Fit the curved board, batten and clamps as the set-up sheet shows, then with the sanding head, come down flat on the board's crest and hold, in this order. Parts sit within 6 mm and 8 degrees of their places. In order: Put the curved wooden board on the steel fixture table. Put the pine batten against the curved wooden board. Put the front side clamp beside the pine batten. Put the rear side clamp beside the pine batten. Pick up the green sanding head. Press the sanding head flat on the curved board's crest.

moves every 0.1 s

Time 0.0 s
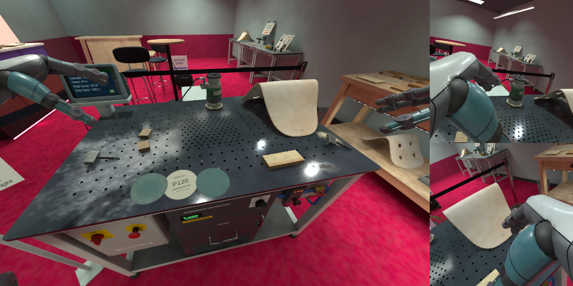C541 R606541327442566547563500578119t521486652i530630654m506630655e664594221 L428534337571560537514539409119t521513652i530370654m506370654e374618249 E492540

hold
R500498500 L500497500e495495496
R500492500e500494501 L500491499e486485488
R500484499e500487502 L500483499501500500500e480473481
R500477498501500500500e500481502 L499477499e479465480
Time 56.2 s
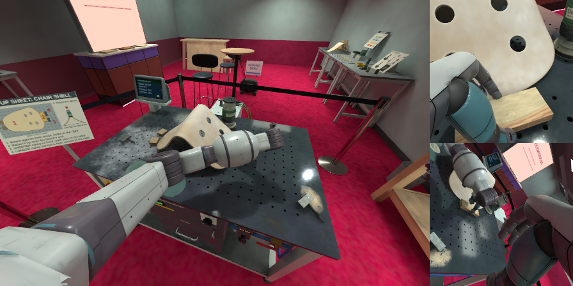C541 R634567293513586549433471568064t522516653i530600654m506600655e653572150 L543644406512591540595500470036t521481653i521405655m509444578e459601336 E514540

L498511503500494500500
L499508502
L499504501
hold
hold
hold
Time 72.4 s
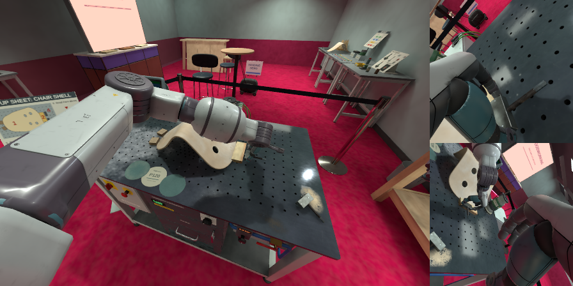C541 R634567293512587549433471568064t522516653i530600654m506600655e653572149 L549637388483598506467500405038t522482653i522402655m509445579e442541352 E514540

L501513499e503508500
L499506500
hold
hold
hold
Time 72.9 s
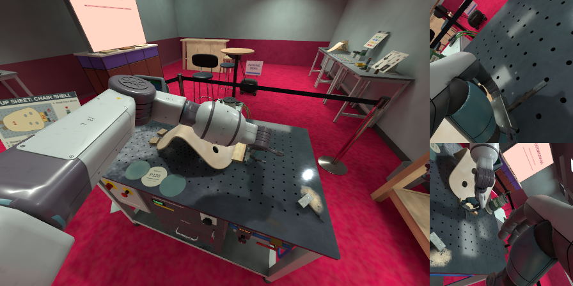C541 R634567293512587549433471568064t522516653i530600654m506600655e653572150 L549640388483598506467500406038t522482653i522402655m509445579e443544352 E514540

hold
L499499500
L498501501t500473495
L498504502499500500500
L499505502
L500505501
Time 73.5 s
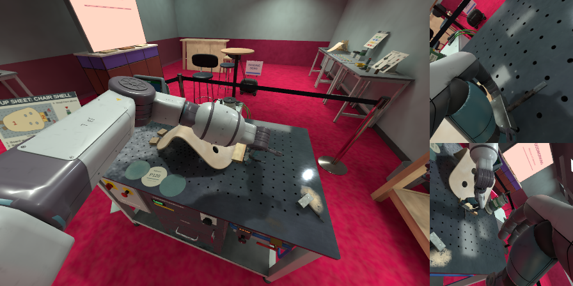C541 R634567293512587549433471568064t522516653i530600654m506600655e653572150 L549642388483598505467499406038t521482653i522402655m509445579e443545352 E514540

L500504500
L499505500
L500505500
L499506500
L499508500t503474495
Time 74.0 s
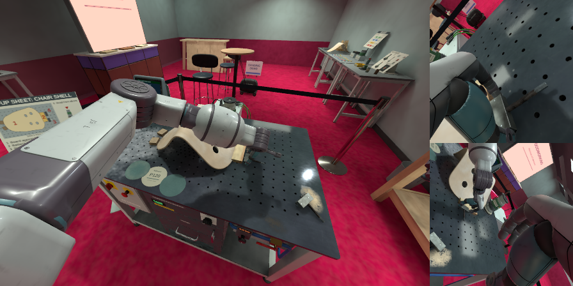C540 R634567293512586549433471568064t522516653i530600654m506600655e653572150 L549644389483598505467499406038t520482653i522402655m509445579e443546352 E514540

L500500501
L499499501
hold
hold
hold
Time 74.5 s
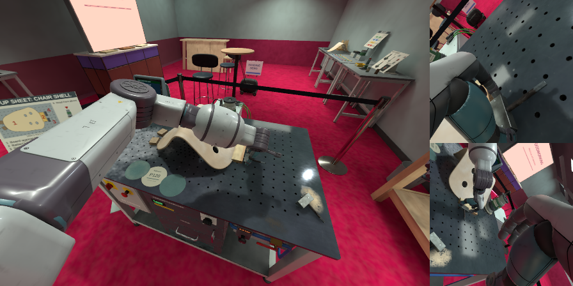C541 R634567293512587549433471568064t522516653i530600654m506600655e653572150 L549644388483598505467499406038t521482653i522402655m509445579e443546352 E514540

hold
hold
L499500500
L499501500
L499502500
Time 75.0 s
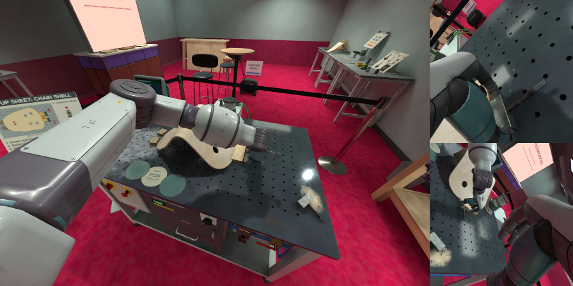C541 R634567293512586549433471568064t522516653i530600654m506600655e653572150 L549644388483598505467499406038t522482653i522402655m509445579e443546352 E514540

hold
L500500500
L500501500
L500502500
L500503500
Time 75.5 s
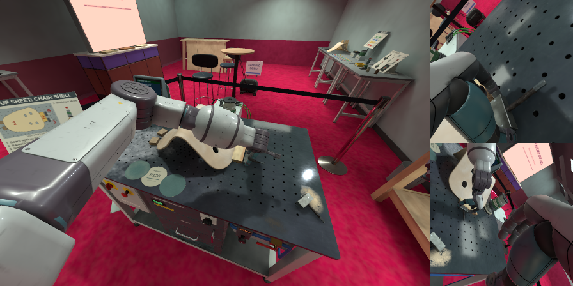C541 R634567293512586549433471568064t522516653i530600654m506600655e653572150 L548645389483598505467499406038t522482653i522402655m509445579e443547352 E514540

L500503500
L500503500
L500503500
L500502500
L500502500
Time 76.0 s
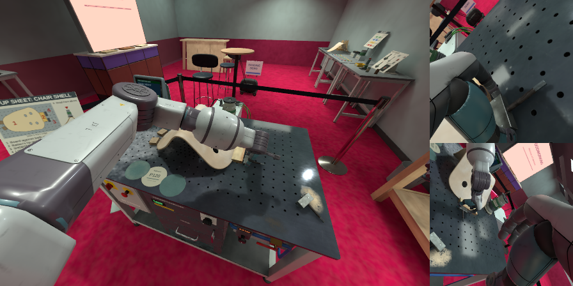C541 R634567293512586549433471568064t522516653i530600654m506600655e653572150 L549647388483598505467499406038t522482653i522402655m509445579e443548352 E514540

hold
L499502500
L500502500
L500503500
L500503500
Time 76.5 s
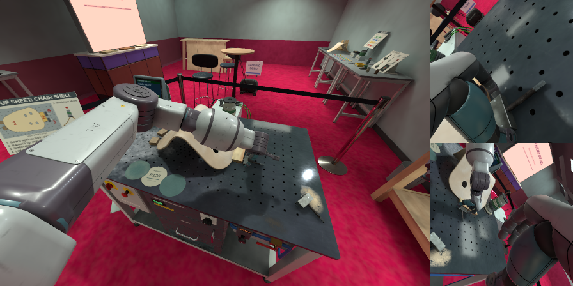C541 R634567293512586549433471568064t522516653i530600654m506600655e653572150 L549648389483598505467499406038t522482653i522402655m509445579e443549352 E514540

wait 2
L499502500
L499501500
hold
L499500501
L500499501
hold
L500498501
L501499501
L501500500
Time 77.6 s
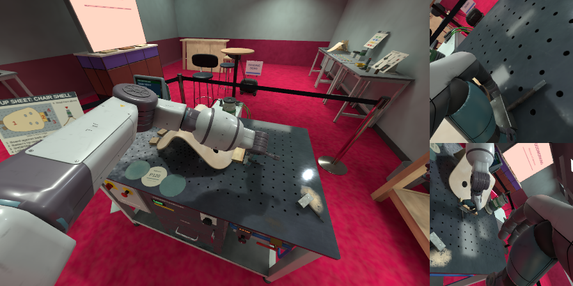C541 R634567293512586549433471568064t522516653i530600654m506600655e653572150 L549648388483598505467499406038t522482653i522402655m509445579e443549352 E514540

L501501500
L501502500
hold
L502502500
L502501500
L501500499
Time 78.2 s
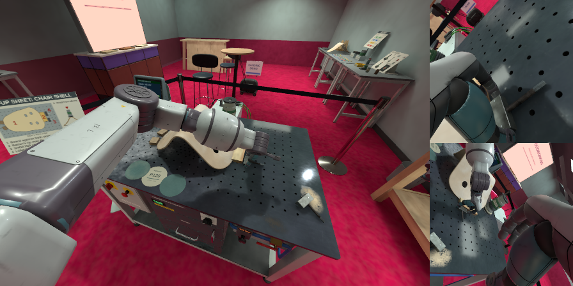C541 R634567293513586549433471568064t522516653i530600654m506600655e653572150 L549648389483598505467499406038t521482653i521402655m509445579e444550352 E514540

hold
L500501500
L500502500
hold
L501503499
L500503499
L499501499t504474496
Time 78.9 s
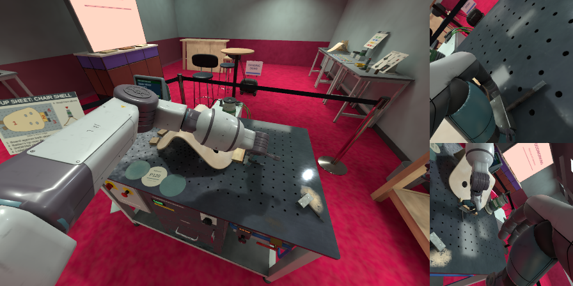C541 R634567293513586549433471568064t522516653i530600654m506600655e653572150 L549648389483598505467499406038t521482653i521402655m509445579e444550352 E514540

hold
L500502499
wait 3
L500501499
L498500499
hold
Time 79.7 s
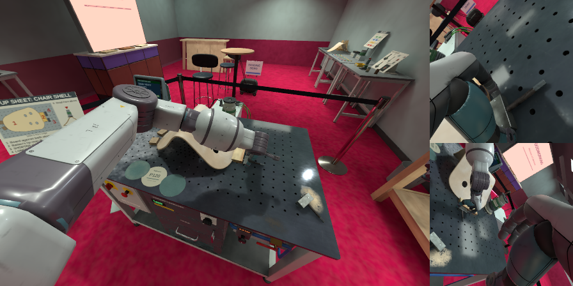C541 R634567293512587549433471568064t522516653i530600654m506600655e653572150 L548648388483598505467499406038t522482653i522402655m509445579e443550351 E514540

hold
L499499500
hold
L499501500
L500502500500499501500
hold
L499503500
L499502501
L499501502
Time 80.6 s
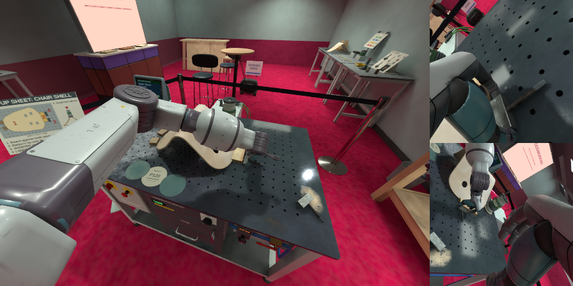C540 R634567293512586549433471568064t522516653i530600654m506600655e653572150 L548648389482598505467499406038t522482653i522402655m509445579e443550352 E514540

L499501503
L499500502
L501499502
L499500502
L499501502
L499502501
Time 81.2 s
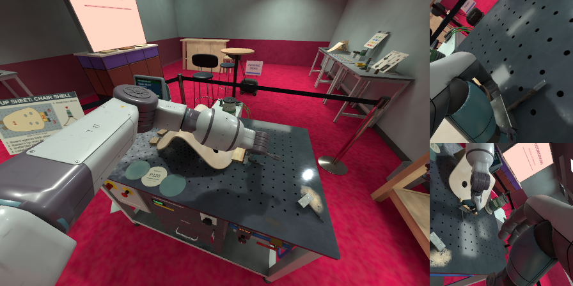C541 R634567293512586549433471568064t522516653i530600654m506600655e653572150 L548648389482598505467499406039t522483653i522403655m509445579e443550352 E514540

hold
L499503501
L500502501
L501501501
L502501501
L502500501
L502499500
L501500501
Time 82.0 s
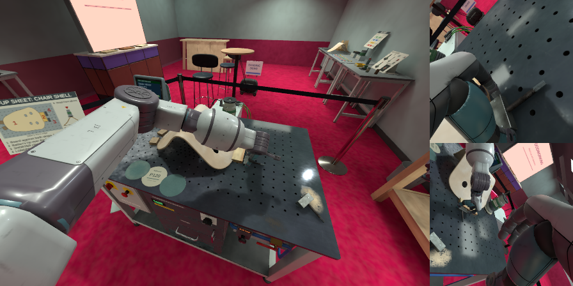C541 R634567293513586549433471568064t522516653i530600654m506600655e653572150 L549648389482598505468499405039t521483653i522403655m509445579e444550352 E514540

hold
L500501501
hold
L500502501
L501502500
L502501499
hold
L502500498
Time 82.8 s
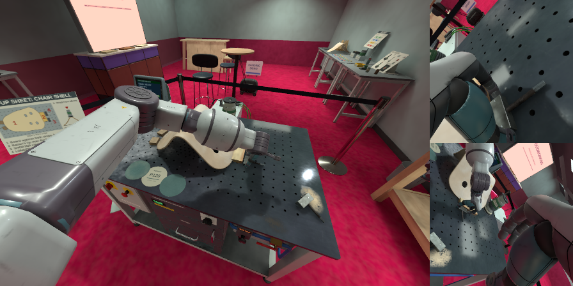C541 R634567293513586549433471568064t522516653i530600654m506600655e653572150 L549648389482598505468499405039t521483653i521403655m509445579e444551352 E514540

L501499497
L501499497
L501499497
L500498497
L500499498
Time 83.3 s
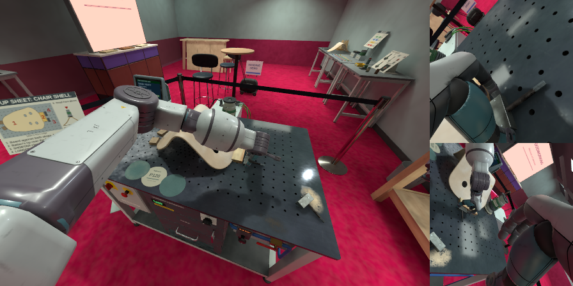C541 R634567293512587549433471568064t522516653i530600654m506600655e653572149 L549648388482598505468499405038t521481653i522401655m509445579e443550351 E514540

L500500499
L500501499
hold
L500502499
hold
L500501497
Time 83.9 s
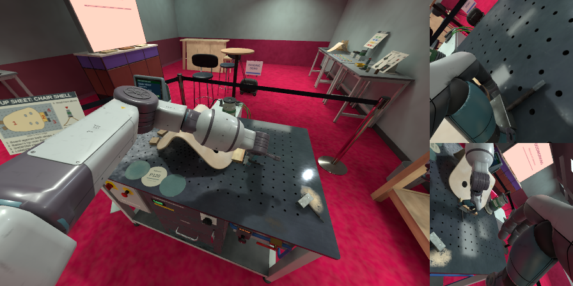C541 R634567293512586549433471568064t522516653i530600654m506600655e653572150 L549648388482598505468499405038t521481653i522402655m509445579e443551351 E514540

L498500497
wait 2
L499499499
L499500499
L499501499
L500502500
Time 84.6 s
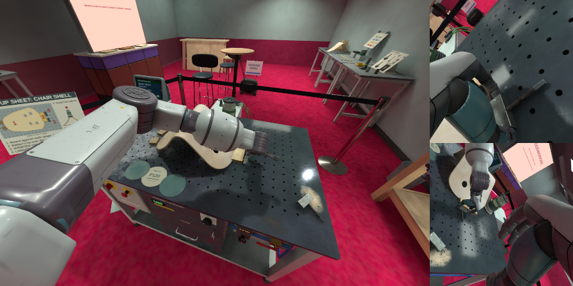C541 R634567293512586549433471568064t522516653i530600654m506600655e653572150 L548648388482598505467499405038t522481653i522401655m509445579e443551351 E514540

hold
L499502499
L498502500
L497501501
hold
L497500502
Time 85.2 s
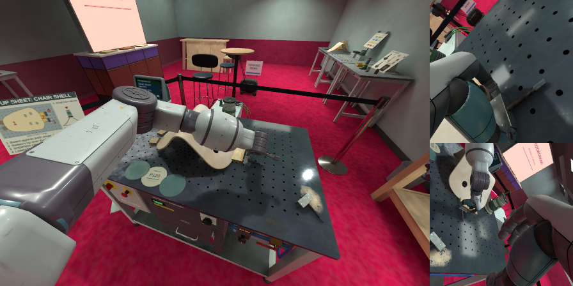C541 R634567293512586549433471568064t522516653i530600654m506600655e653572150 L548648388483598505467499406038t523481653i522401655m509445579e442551351 E514540

L498499501
L499500501
L500502501
hold
L499503500
L499502501
L499501503
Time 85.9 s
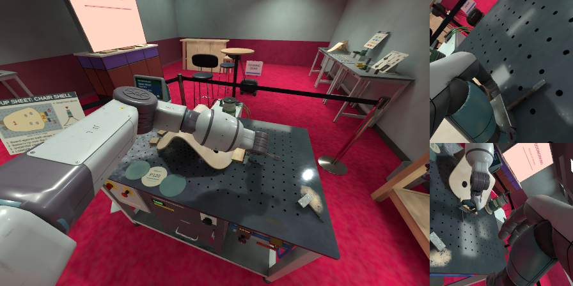C540 R634567293512586549433471568064t522516653i530600654m506600655e653572150 L548648389482598505467499406038t522481653i522402655m509445579e443551352 E514540

hold
L498501504
L499499503
L500500501
L500501501
L500502501
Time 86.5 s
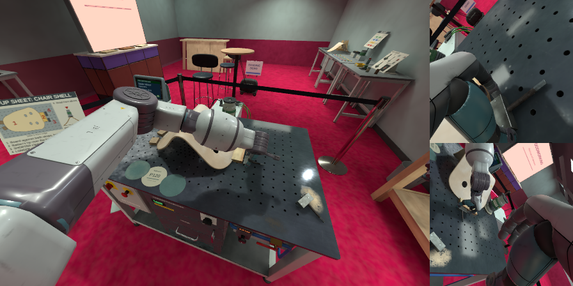C541 R634567293512586549433471568064t522516653i530600654m506600655e653572150 L548648389482598505467499406039t523483653i522403655m509445579e443551351 E514540

L500502500
L500503500
L500502502
L501501503
hold
L501500503
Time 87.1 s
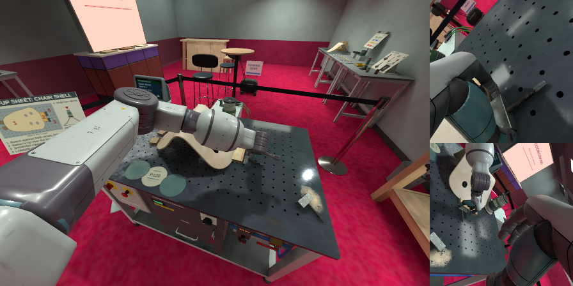C540 R634567293513586549433471568064t522516653i530600654m506600655e653572150 L549648389482598505467499405039t522483653i522403655m509445579e443552352 E514540

L501499502
L500500500
L500501500
L500502500
hold
L501502501
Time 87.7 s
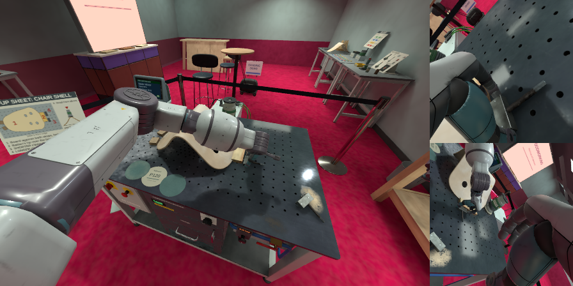C540 R634567293512586549433471568064t522516653i530600654m506600655e653572150 L549648389482598505467499405039t522483653i522403655m509445579e443552352 E514540

L503501501
L503501500
L503500500
L503499500
L501499500
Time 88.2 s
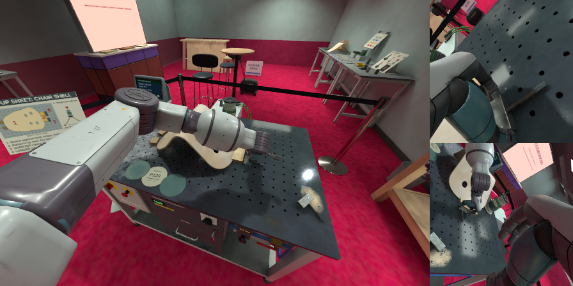C541 R634567293513586549433471568064t522516653i530600654m506600655e653572150 L549648389482598505468499405039t521483653i521403655m509445579e444552351 E514540

L500500500
L501501500
L501502500
hold
L501503500
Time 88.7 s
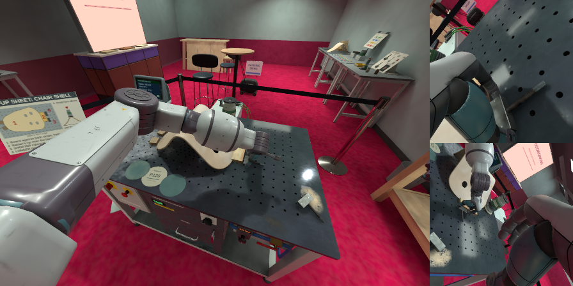C540 R634567293513586549433471568064t522516653i530600654m506600655e653572150 L549648389482598505468499405039t521483653i521403655m509445579e443552352 E514540

L500503499
L500502499
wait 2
L501501499
L502500498
L503500498
L503499497
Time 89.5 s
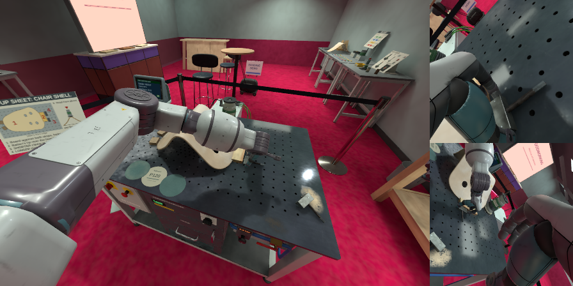C541 R634567293513587549433471568064t522516653i530600654m506600655e653572150 L549648388482598505468499405039t521483653i521403655m509445579e443552351 E514540

L502499497
L500500498
hold
L500501499
hold
